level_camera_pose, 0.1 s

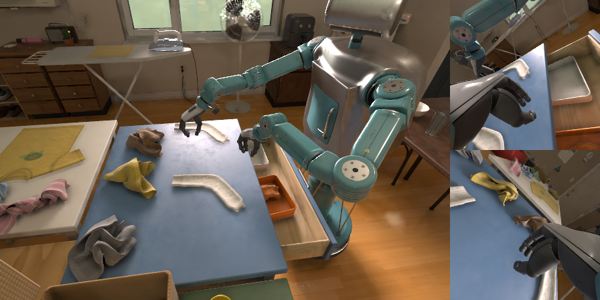R -141 604 863, 2 100 0, -99 2 -12, 22, tips 15 28 124, 21 65 125, 4 65 125. L 100 603 738, -2 100 3, 63 3 -78, 22, tips 15 -29 124, 21 -65 125, 4 -65 125. Base. Camera 785, 0 63 78, 100 -1 0
R465651466502600500401502488022t500500500i500500500m500500500 L525651434498600503563503422022t500500500i500500500m500500500 B500500500

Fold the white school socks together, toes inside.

L525651434498600503563503422023i500500501 B504491500
